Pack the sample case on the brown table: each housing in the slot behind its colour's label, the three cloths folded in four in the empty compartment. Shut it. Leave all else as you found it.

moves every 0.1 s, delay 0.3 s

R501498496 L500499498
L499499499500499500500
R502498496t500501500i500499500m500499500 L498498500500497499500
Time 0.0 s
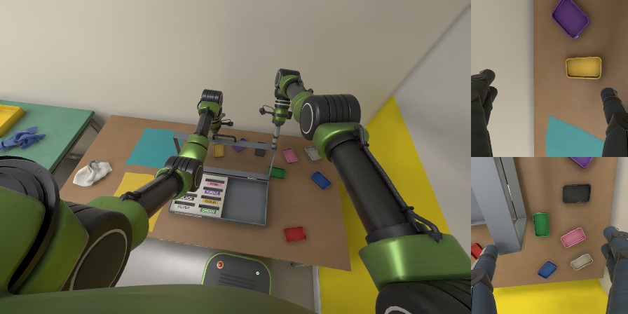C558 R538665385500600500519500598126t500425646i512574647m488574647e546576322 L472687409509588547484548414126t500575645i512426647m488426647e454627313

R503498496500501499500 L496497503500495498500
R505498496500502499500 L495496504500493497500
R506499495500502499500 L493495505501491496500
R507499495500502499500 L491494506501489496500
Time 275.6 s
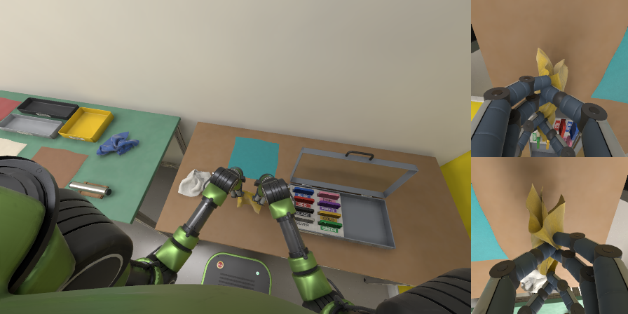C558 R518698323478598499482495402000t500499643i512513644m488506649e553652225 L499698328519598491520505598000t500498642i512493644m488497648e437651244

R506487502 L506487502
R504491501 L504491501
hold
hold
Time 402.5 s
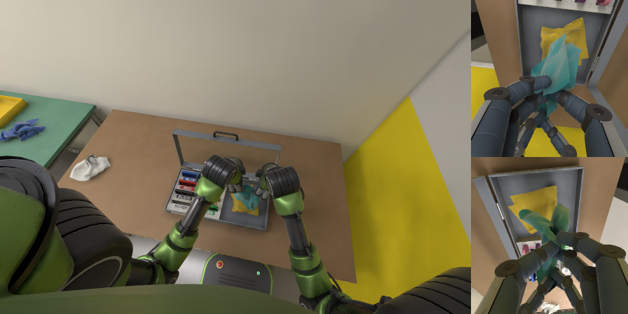C558 R516669319477597500483496402000t500503643i512517645m488509650e551652228 L498669322521597491519505598000t500505644i512494644m488495648e438652246

R502503507504500499500 L502503508504500499500
R503505510506500499500 L503504510506500499500
R503506513507500498500 L503506513507500499500
R504507514508500498500 L503507514507500499500
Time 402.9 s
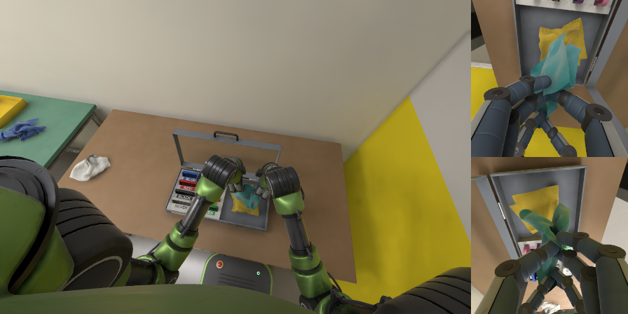C558 R516670320478597502483498402000t500503643i512517645m488509650e552652228 L498670323522597493519502598000t500505644i512494644m488495648e438652246

R504507515508500498500 L503508515508500498500
R504508515508500499500 L504508515508500498500
R504508516508500499500 L504508515508500498500
R504508516508500499500 L504507516508500498500
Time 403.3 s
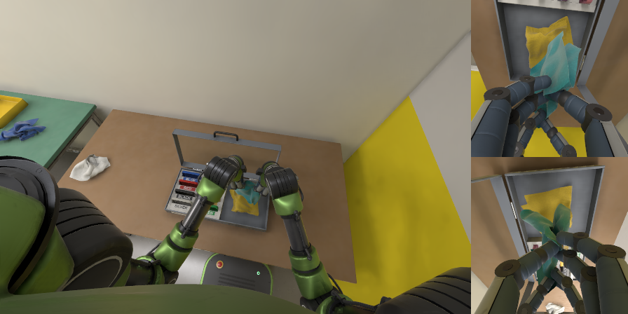C558 R517672325480597509483506402000t500503643i512517645m488509650e552652227 L499672328523597500519495598000t500505644i512494644m488495648e438652245

R504508515508500498500 L503507516508500498500
R504508515508500498500 L503508516508500499500
R504507515508500498500 L504508515508500499500
R503507515508500499500 L504508515508500498500
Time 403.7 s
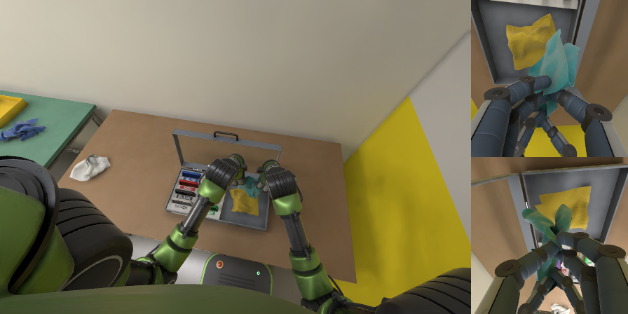C558 R519675331481596518483515403000t500503643i512517645m488509650e552652226 L501675334525596510519485597000t500505644i512494644m488495648e437651244

R503508515508500499500 L504507515508500498500
R504508515508500499500 L504507515508500498500
R504508515508500498500 L504507515508500498500
R503508513508500498500 L503508514508500498500
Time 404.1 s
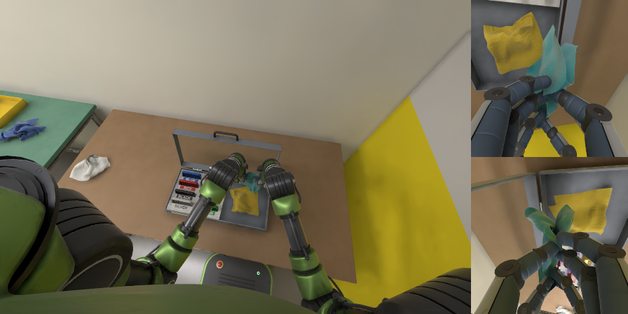C558 R520678338483594528484526405000t500503643i512517645m488509650e552652226 L502678341527594520519475595000t500505644i512494644m488495648e437651244

R502509508507500499500 L502509509507500499500
R501510502505500499500 L501510503505500499500
R500511495 L500511496
R498512490 L498512491
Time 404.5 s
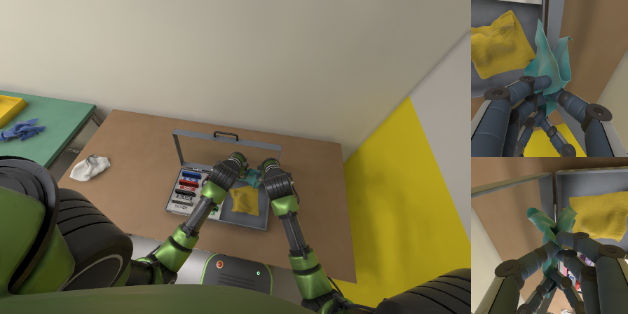C558 R521681343484592537484535408000t500503643i512517645m488509650e553652225 L504681347529592528518466592000t500505644i512494644m488495648e437651244

R497513487 L497513487
R497513486 L497513485
R497513486 L497513485
R497513486 L497514485
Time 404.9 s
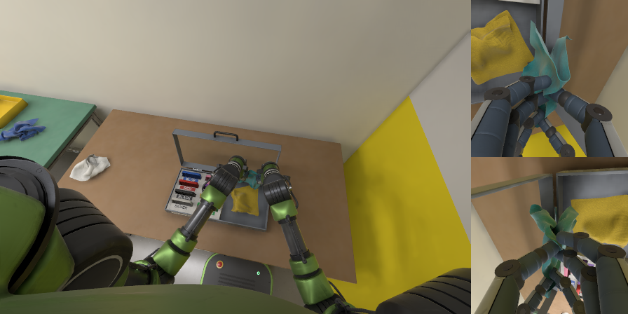C558 R521685341485591539484537408000t500503643i512517645m488509650e553651223 L503685345529591530518464591000t500505644i512494644m488495648e436651242

R497514485 L497514485
R497513485 L497513485
R498513485 L497513485
R498513485 L498513486
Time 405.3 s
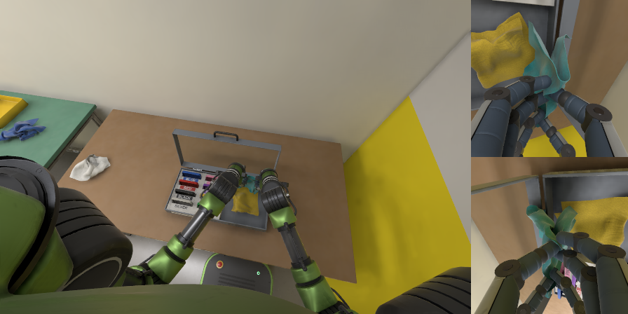C558 R520690337485591539484537408000t500503643i512517645m488509650e555651219 L502690340529591530518464591000t500505644i512494644m488495648e432650238

R497513485 L497513485
R497514485 L497513486
R497514486 L497513485
R497514486 L497514485
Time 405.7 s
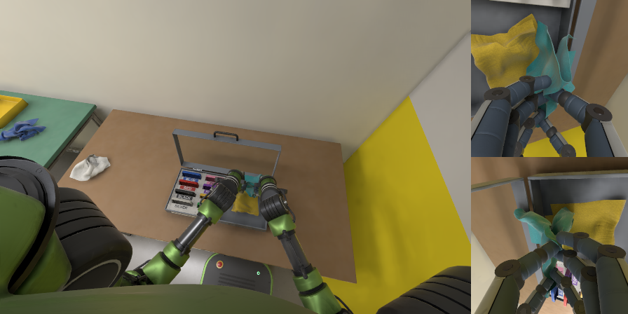C558 R519695332485591539484537408000t500503643i512517645m488509650e557650215 L502695336529591530518464591000t500505644i512494644m488495648e429649235

R497513486 L497513485
R497513486 L497514486
R497513485 L497514486
R498514485 L497513486
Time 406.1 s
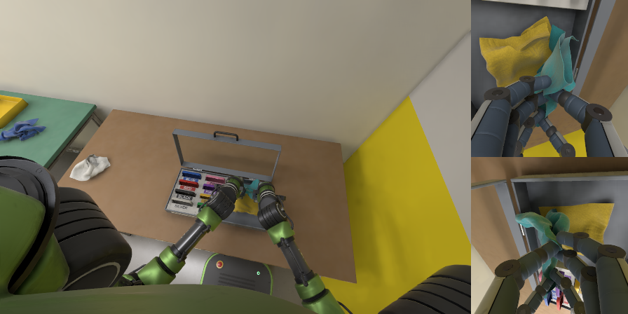C558 R518700327485591539484537408000t500503643i512517645m488509650e560649211 L501700331529591530518464591000t500505644i512494644m488495648e426648232

R497513486 L497513485
R497513486 L497513485
R497514486 L497514486
R497514485 L497514486
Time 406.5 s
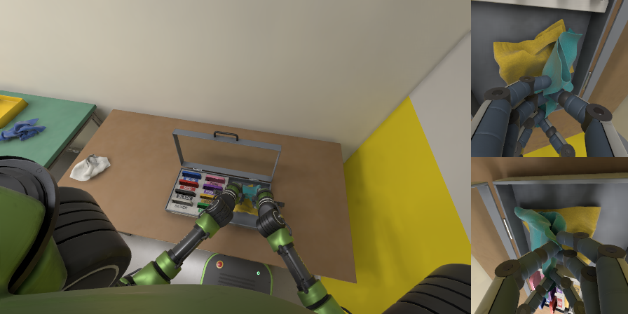C558 R518705322485591539484537408000t500503643i512517645m488509650e562648209 L499705326529591530518464591000t500505644i512494644m488495648e423647231

R497513486 L498514486
R497513486 L498513486
R498514486 L498513485
R498513486 L497513486
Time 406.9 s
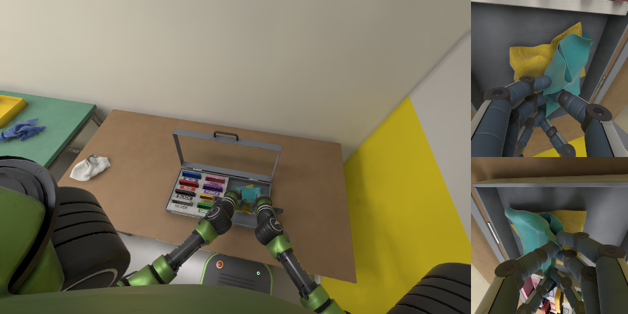C558 R516710318485591539484537408000t500503643i512517645m488509650e565648207 L499710321529591530518464591000t500505644i512494644m488495648e419646229

R498512487 L497512487
R498510489 L497510489
R498508492 L498508492
R499506494 L499506494
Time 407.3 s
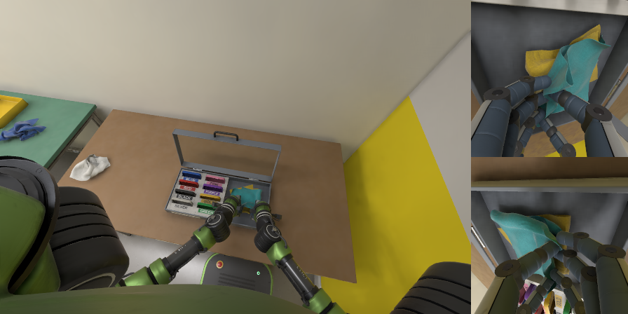C558 R516715313485591539484537408000t500503643i512517645m488509650e567647206 L498715316529591530518464591000t500505644i512494644m488495648e416645229

R499503496
L500501498
R500500499
hold
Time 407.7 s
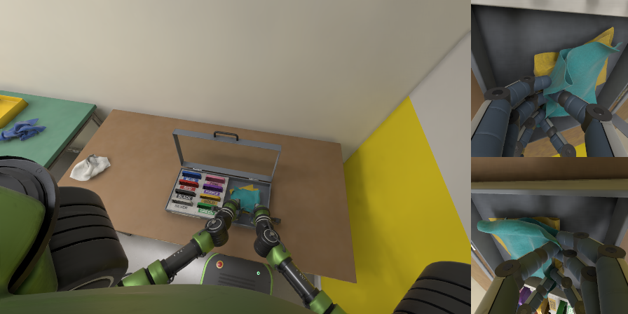C558 R515718310485591539484537408000t500503643i512517645m488509650e569647206 L497717313529591530518464591000t500505644i512494644m488495648e414645229

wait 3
R500500500
hold
hold
R500502500 L500502499
R500504500 L500503499t500475484m500527485
Rt500501498i500498500m500487493 L500503499t500483489i500508496m500518489
Rt500488501i500500501m500501496 Lt500500497i500497500m500500496
Rt500481503i500501502m500511498 Lt500512501i500489503m500487499
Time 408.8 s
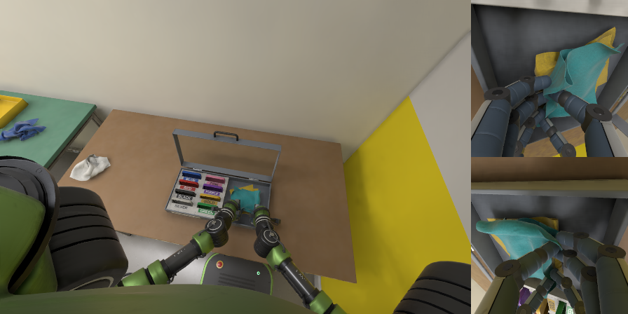C558 R515718310485591539484537408000t500503643i512517645m488509650e569647206 L497718313529591530518464591000t500505644i512494644m488495648e414645230

Rt500477504m500511498 L500500500t500515502i500488503m500486499
Rm500508499 Lt500515503i500490503m500487500
Rt500493501m500503499 Lt500506501i500496501m500494500
Rt500499500 Lm500499500
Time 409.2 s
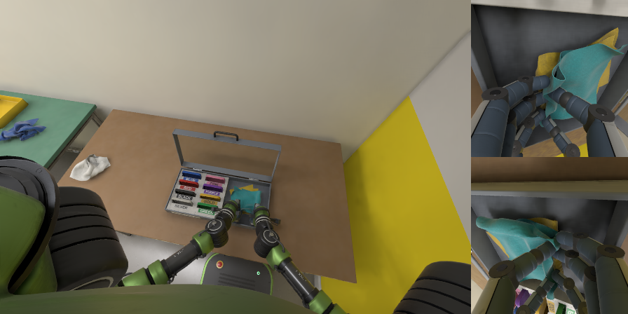C558 R515719310485591539484537408002t500495643i512517646m488511648e569647207 L497718313529591530518464591000t500507643i512490644m488493646e414645230

Lt500499500
R499499498495500501500 L499500498496499501500
R499499496490501502500 L499499496491499502500
R499498494486501503500 L498498494485500503500
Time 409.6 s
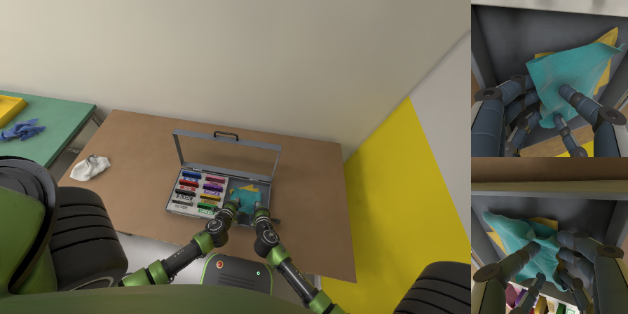C558 R515719310485591539484537408021t500480646i512518647m488518647e569647207 L497719313529591530518464591021t500520645i512482647m488481646e414645230

R498498494483500504500 L498497494482500504500
R498497494480500504500 L499497494480500504500
R498496495480499504500 L500496494480501504500
R498493495485499503500 L500494494486501503500
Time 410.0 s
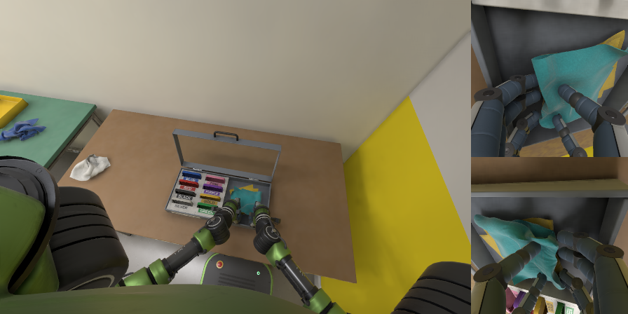C558 R515719308483595528483525405020t500481646i512518647m488518647e566647207 L496718312527594519518475595020t500519645i512482647m488482646e417646229

R498491495 L500491495
R499488495 L499488495
R499485495 L499485496499500500500
R499483496 L499483496
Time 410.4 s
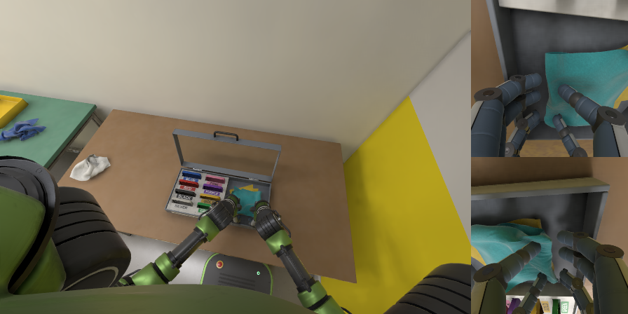C558 R514718306479597509483505402020t500481646i512518647m488518647e562648209 L496717309523597500519495598020t500519645i512482647m488482646e422647230

R499483497 L499482497
R500483498 L499483498
R500482498 L500482498
R500482498 L500482498
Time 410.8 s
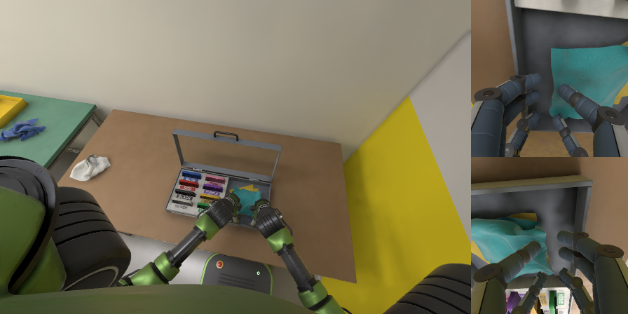C558 R514712305479597506483503402020t500481646i512518647m488518647e563648208 L496712308523597498519497598020t500519645i512482647m488482646e421647230

R499482498 L500482498
R499482498 L500483498
R499483498 L500483498
R500483499 L500483498
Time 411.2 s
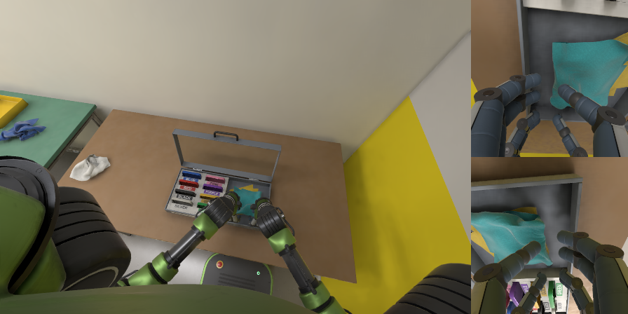C558 R514707304479598506483503402020t500481646i512518647m488518647e564648208 L496706307522597498519498598020t500519645i512482647m488482646e420646229

R500484499 L499484499
R500485499 L499485499
R500486499 L500486499
R500488500 L500488499
